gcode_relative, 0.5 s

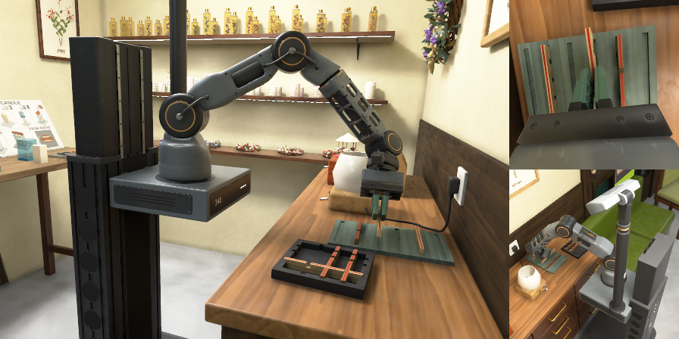R 564 31 890, 3 -64 -77, -100 -6 1, 7. Base. Camera 558 -862 1156, -32 93 -20, 94 34 3

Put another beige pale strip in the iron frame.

G91 G1 X-14.3 Y-23.8 Z16.0 A11.1 B3.6 C16.7 S0.0
